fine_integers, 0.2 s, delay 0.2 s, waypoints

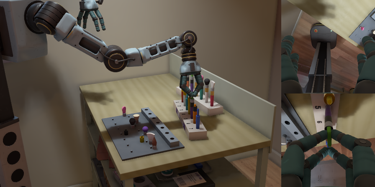R 429 -600 150, -23 -26 -94, 70 -72 2, 0, tips 18 -6 129, 19 10 130, -19 4 130, -19 -5 130. L 403 -64 391, 0 0 -100, 0 -100 0, 112, tips 19 66 131, 19 -66 131, -19 -66 131, -19 66 131. Base. Camera -635 -1209 610, 72 60 -35, 62 -78 -5
42912,-60015,15033,27337,11033,-4780,0,1777,-571,12884,1857,961,13004,-1857,437,12964,-1857,-460,12958,40280,-6410,39056,31379,8,10,11170,1857,6610,13104,1857,-6606,13105,-1857,-6606,13105,-1857,6614,13102,0,0,0

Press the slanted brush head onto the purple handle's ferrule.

42968,-60327,14985,27495,10936,-5085,0,1884,2473,10744,1857,-3537,8958,-1857,-3570,9132,-1857,3541,9131,40634,-7039,38937,31421,12,-14,11170,1857,6610,13104,1857,-6606,13105,-1857,-6606,13105,-1857,6614,13102,-25,25,0
